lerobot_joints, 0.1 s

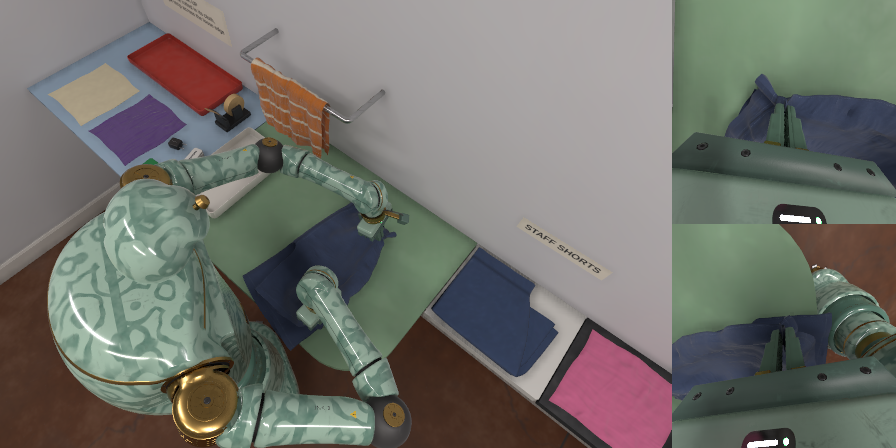R joints 82 32 -91 129 110 -111 20, 330 -93 110, -1 0 -100, -92 -40 1, 7. L joints 80 17 -82 72 95 -93 24, 590 71 82, 18 -8 -98, -85 -52 -11, 3. Torso joints 318. Base. Camera 236 -401 1129, 21 46 -86, 91 -42 -1
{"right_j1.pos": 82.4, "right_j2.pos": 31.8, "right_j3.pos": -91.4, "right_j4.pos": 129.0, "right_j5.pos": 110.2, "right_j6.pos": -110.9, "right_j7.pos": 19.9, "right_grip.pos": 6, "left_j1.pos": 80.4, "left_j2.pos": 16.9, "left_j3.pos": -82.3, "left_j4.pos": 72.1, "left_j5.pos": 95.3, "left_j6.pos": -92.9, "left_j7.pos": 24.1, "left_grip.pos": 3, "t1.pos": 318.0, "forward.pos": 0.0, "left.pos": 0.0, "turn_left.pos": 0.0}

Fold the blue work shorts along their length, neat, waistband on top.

{"right_j1.pos": 86.7, "right_j2.pos": 29.3, "right_j3.pos": -90.7, "right_j4.pos": 129.2, "right_j5.pos": 115.7, "right_j6.pos": -111.7, "right_j7.pos": 23.8, "right_grip.pos": 4, "left_j1.pos": 81.2, "left_j2.pos": 20.6, "left_j3.pos": -82.1, "left_j4.pos": 79.0, "left_j5.pos": 93.3, "left_j6.pos": -92.5, "left_j7.pos": 25.9, "left_grip.pos": 5, "t1.pos": 318.3, "forward.pos": 0.0, "left.pos": 0.0, "turn_left.pos": 0.0}
